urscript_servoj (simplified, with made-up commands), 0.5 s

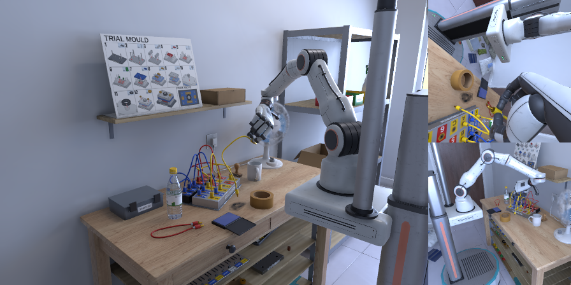R joints 32 38 81 -98 -133 28, 555 -129 265, 34 59 -73, -86 51 1, 0, tips 26 50 155, 27 79 158, 9 64 89, -14 62 79, -32 60 71. Torso joints 554. Base. Camera -319 1084 641, 66 -71 -25, -74 -68 0
servoj([0.5632, 0.6645, 1.4194, -1.7137, -2.3172, 0.4821])
rq_move(255)
set_thumb([0.026, 0.050, 0.155])
set_index([0.027, 0.079, 0.158])
set_middle([0.009, 0.064, 0.089])
set_ring([-0.014, 0.062, 0.079])
set_little([-0.032, 0.060, 0.071])
set_torso([0.554])
set_base([0.000, 0.000, 0.0000])

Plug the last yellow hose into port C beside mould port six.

servoj([0.5635, 0.6647, 1.4192, -1.7127, -2.3183, 0.4824])
set_thumb([0.029, 0.066, 0.146])
set_index([0.029, 0.066, 0.151])
set_ring([-0.014, 0.062, 0.078])
set_little([-0.031, 0.060, 0.072])
set_base([0.000, 0.000, -0.0001])
